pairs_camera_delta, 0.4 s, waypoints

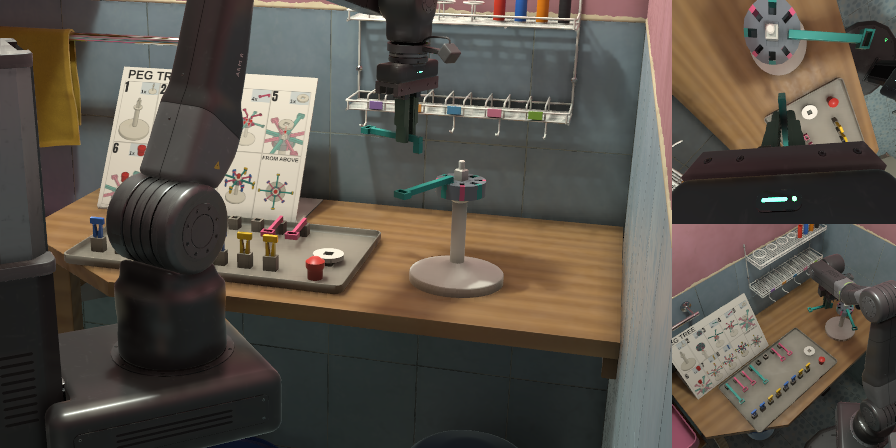R 116 -149 1665, -1 95 31, -65 23 -72, 9. Base. Camera 609, 1 -95 -31

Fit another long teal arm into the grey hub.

position x=+52 y=+24 z=-19 rotation rx=-0.1 ry=+7.3 rz=+2.5 grip=-9 | base forward=+0 left=+0 turn_left=+0.0
